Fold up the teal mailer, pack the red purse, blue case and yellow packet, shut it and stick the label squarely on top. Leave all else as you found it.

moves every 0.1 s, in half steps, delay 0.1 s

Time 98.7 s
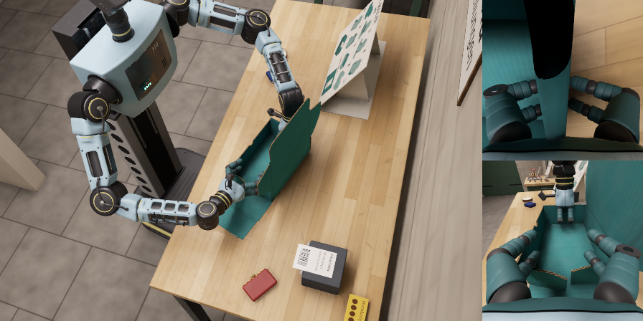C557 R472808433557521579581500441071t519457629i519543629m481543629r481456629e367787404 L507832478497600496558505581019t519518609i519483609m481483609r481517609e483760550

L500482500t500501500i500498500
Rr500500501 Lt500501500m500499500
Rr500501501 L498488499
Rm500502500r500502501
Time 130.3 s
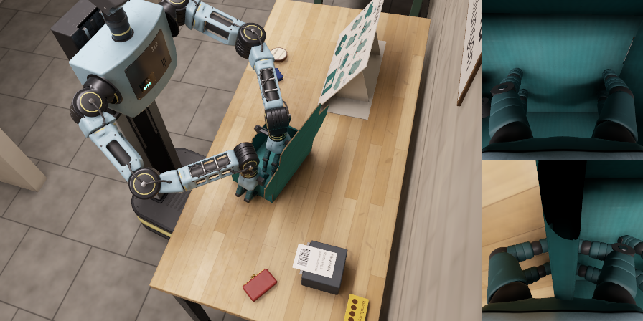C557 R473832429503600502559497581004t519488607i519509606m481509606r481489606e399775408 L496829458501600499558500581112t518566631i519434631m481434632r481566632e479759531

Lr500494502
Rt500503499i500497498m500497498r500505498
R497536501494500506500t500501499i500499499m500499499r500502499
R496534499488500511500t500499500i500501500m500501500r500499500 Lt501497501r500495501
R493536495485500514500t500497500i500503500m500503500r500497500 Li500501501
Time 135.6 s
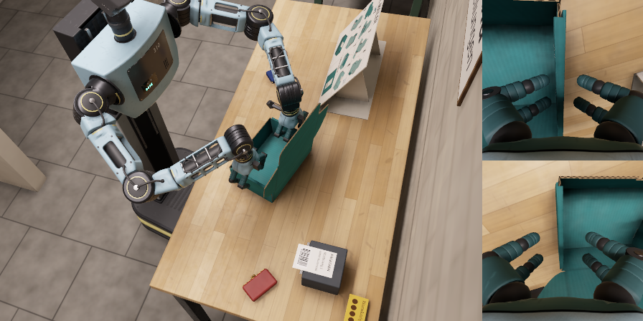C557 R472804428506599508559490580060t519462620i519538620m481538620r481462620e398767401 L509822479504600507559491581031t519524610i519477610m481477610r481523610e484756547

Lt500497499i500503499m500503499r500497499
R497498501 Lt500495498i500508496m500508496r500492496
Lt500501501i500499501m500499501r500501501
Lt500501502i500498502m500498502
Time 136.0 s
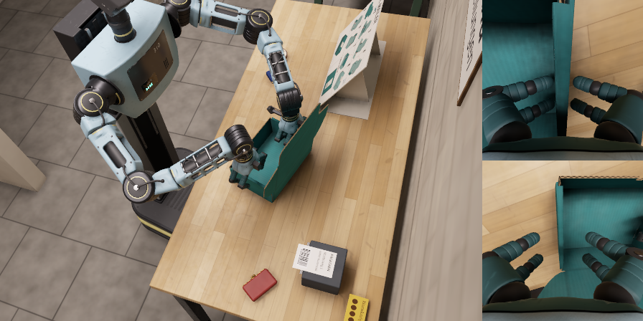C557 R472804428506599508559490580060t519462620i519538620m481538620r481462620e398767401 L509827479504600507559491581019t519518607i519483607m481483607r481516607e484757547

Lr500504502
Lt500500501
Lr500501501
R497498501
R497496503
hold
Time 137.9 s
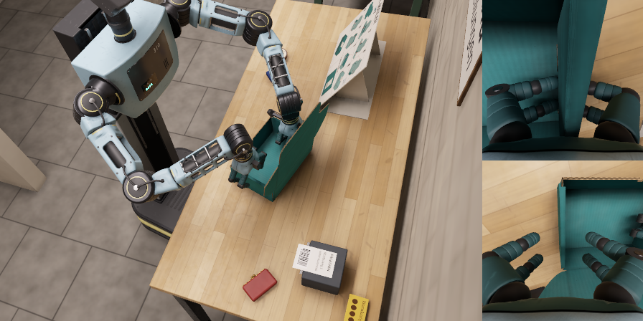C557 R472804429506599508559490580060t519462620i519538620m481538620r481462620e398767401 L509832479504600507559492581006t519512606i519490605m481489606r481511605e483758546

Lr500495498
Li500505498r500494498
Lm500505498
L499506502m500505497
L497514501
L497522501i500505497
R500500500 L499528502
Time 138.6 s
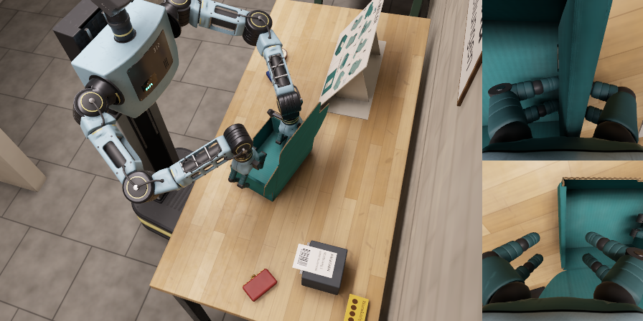C557 R472804429506599508558490580060t519462620i519538620m481538620r481462620e398767401 L509832479505600507558492581005t519511606i519490605m481490606r481510606e483758546

L499532504i500504498
L499536504i500503499m500503499r500496499
L499536504503502499500t500499500i500501500m500501500r500499500
L501534504505502498500t500501500i500499500m500499500r500501500
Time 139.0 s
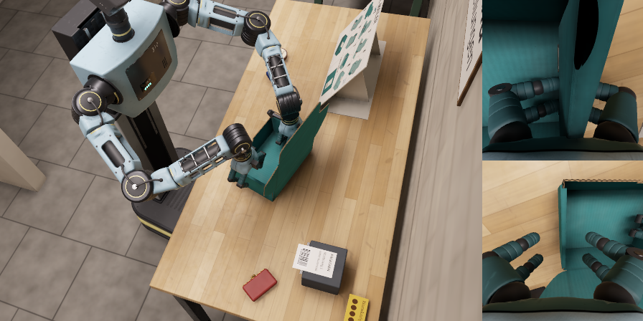C557 R471804429506599508558489580060t519462620i519538620m481538620r481462620e398767401 L509832479506600507558491581005t519511606i519491605m481490605r481511605e483759545

L500534506t500503501i500496501m500496501r500503501
L502532507505500498500t500505500i500493501m500493501r500505501
L499530508504500499500t500507502i500491503m500491503r500507503
Lt500507502i500493503r500508503
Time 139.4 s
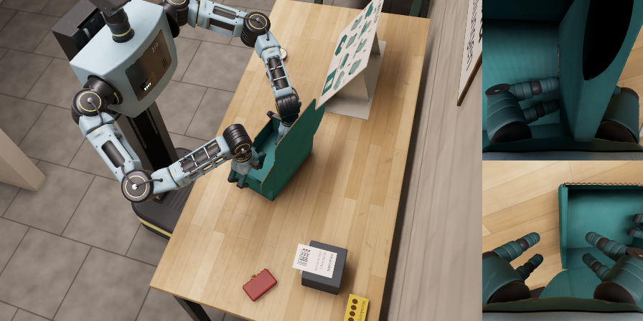C557 R472804428506599509558489580060t519462620i519538620m481538620r481462620e398767401 L509834479508599509559488580014t519516607i519487604m481487604r481516606e482759545

L500518506t500504502i500492506m500491506r500505503
Lt500501501i500491506m500491506
Lt500500501i500490508m500489507r500500501
Li500488508m500488508
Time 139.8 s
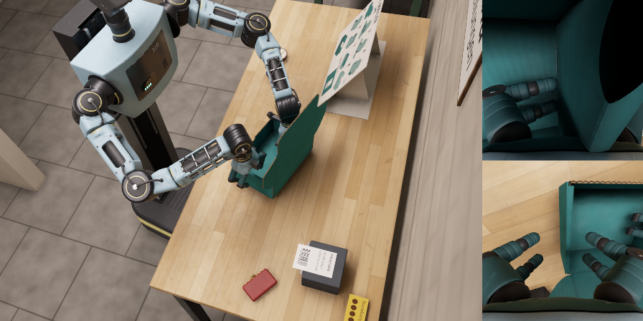C557 R472804429506599508558489580060t519462620i519538620m481538620r481462620e398767401 L509834480508599510559488580019t519520609i519485604m481486604r481520609e482759545

Li500487509m500487508
Lt500501500i500485509m500485509r500501500
L497512503i500483510m500483510
L496502501499500504500t500502500i500481511m500481510r500502500
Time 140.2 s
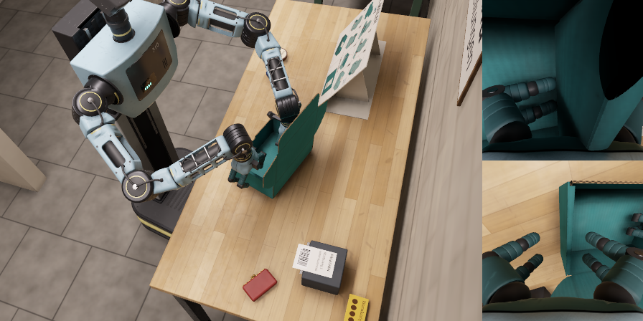C557 R472804429506599508558489580060t519462620i519538620m481538620r481462620e398767401 L509834480508599510559488580020t519521609i519485604m481485604r481520609e483759545

L496494501496500505500i500480511m500480510
L494492498494500506500t500502500i500478510m500478509r500502500
L496490501494500506500t500502500i500479507m500480507r500502500
L496488501494500506500t500503501i500482505m500483505r500504501
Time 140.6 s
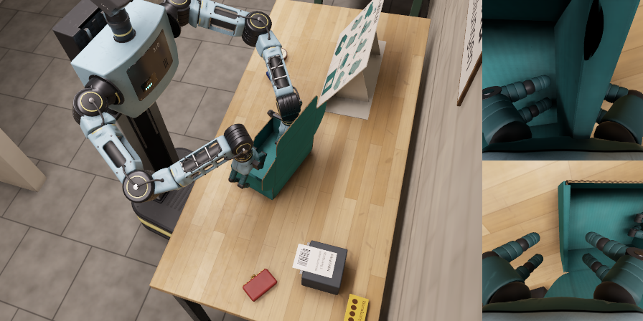C557 R472804428506599508559490580060t519462620i519538620m481538620r481462620e398767401 L509832480505600507559491580036t519523609i519471613m481472613r481523609e483759546

L496480501494500506500t500503501
L496468501492500506500t500503502i500487501r500503502
L496450499492500506500t500503503i500496499m500496499r500503503
L496436499492500506500i500503496m500503496
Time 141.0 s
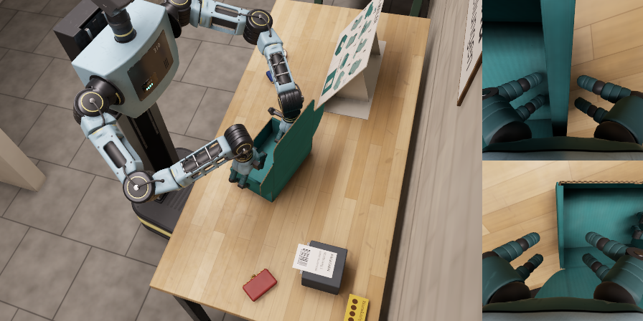C557 R472804428506599508559490580060t519462620i519538620m481538620r481462620e398767401 L509829479502600504559496581044t519526611i519466617m481466617r481526610e484757549

L497442501494500504500i500505496m500505496
Li500504497m500504497
hold
Li500501499
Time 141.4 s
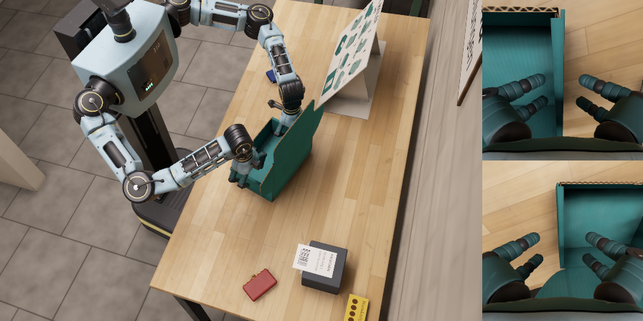C557 R472804429506599508559490580060t519462620i519538620m481538620r481462620e398767401 L508821479500600500559500581041t519528613i519471613m481471613r481528613e485755551

hold
hold
R501530504511500491500t500506495i500494496m500494496r500506496 L499520497497500501500t500498497i500503497m500503497r500498497
R504560508520500484500t500503499i500495499m500495499r500505499 L499542496495500502500
R504582508528500480500t500505496i500493495m500493495r500507495 L499556496494500504500t500498497e493520491
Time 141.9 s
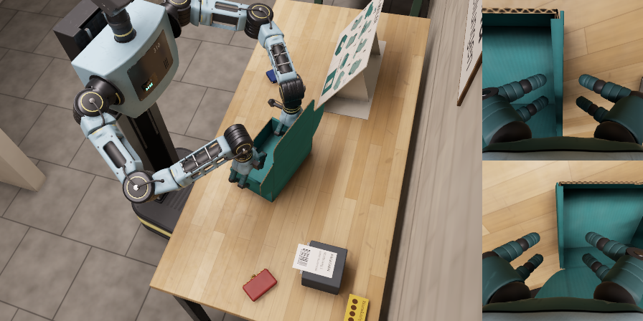C557 R473806429508599511558486580055t519465618i519536619m481536619r481464619e395769401 L509822479499600500559500581038t519527611i519473611m481473612r481527611e484756551

R504586508529502478500t500509492i500491491m500491491r500509491 L499556496495500502500t500497498i500503498m500503498r500497498
R502576505523502483500t500510491i500491491m500491491r500509491 L499550497t500498499
R501566504515500486500t500509494i500491494m500491494r500509494 L498544499t500496499i500506498m500506498r500494498
R499558504511500491500t500509498i500491497m500491497r500509497 L497530501498500499500t500499499i500502499m500502499r500498499
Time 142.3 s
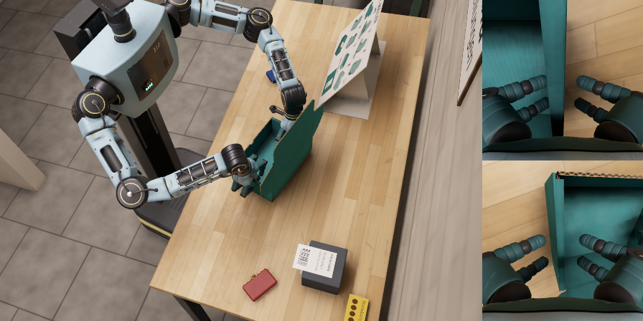C557 R474819430518595525556469577036t519475610i519526611m481526611r481474611e388776401 L509831478498600498559503581032t519524609i519476609m481476609r481524609e483759549

R499552502509500493500t500501499i500498499m500498499r500502499 Lt500499500i500500501r500499500
R499542502t500504500i500495500m500495500r500505500 Lt500501501i500499501m500499501r500501501
R500530500503500497500t500505500i500495500m500495500r500505500
R499518502t500505500
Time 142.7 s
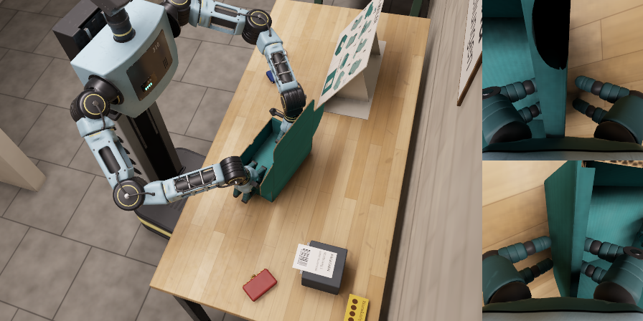C557 R474827431522593530555463575025t519480609i519521609m481521609r481480609e386779403 L509832478498600497559504581029t519523609i519477609m481477609r481522609e483760549

R499510502501500498500t500505500i500495500m500495500r500505500
R499506502t500505500i500495500m500495500r500505500
R500504500t500499500i500495500m500495500r500503500
R501510503t500498500i500495500m500495500r500499500
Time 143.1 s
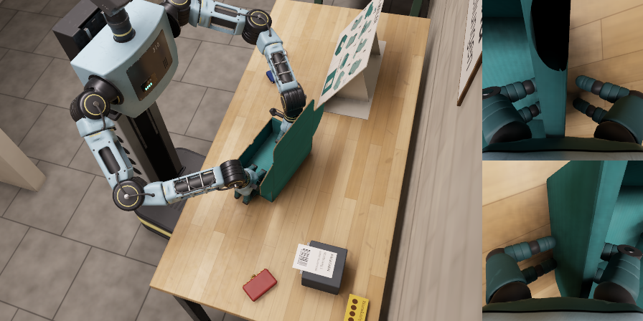C557 R473829430523593530555462575012t519486609i519514609m481514609r481486609e385779403 L509832478498600497559504581030t519523609i519477609m481477609r481523609e483760549

R501516503i500495500m500495500
R501522503i500495500m500495500
R499524502t500501499i500499498m500499498r500502499
R498528499t500504498i500497497m500497497r500506497
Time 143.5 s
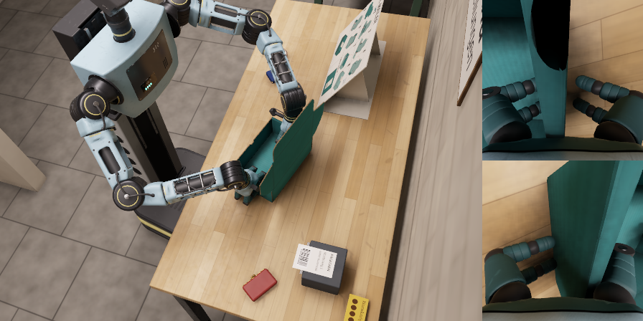C557 R474830431523592530554462575010t519483609i519509609m481509610r481484609e386780403 L509832478498600497559504581030t519523609i519477609m481477609r481523609e483760549

R498532499t500503499i500499498m500499498r500505498
R498532499t500500501i500500501m500499500r500501500
Rt500497501i500502501m500501501r500497501
Rt500495501i500504501m500504501r500495501
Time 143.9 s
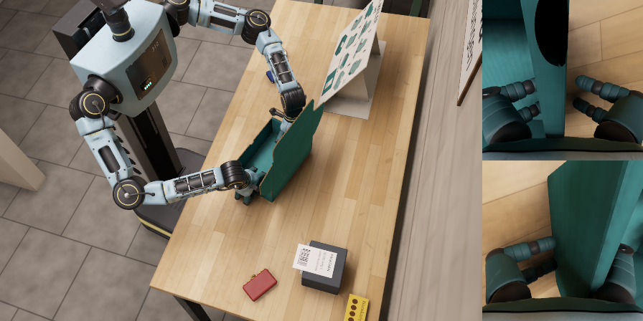C557 R474831431523593529555463575008t519485608i519509608m481509608r481485608e386780403 L509832478498600497559504581030t519523609i519477609m481477609r481523609e483760548

Rr500495501
hold
Rt500496500i500508500m500508500r500495500
Rt500499500i500512500m500512500r500498500
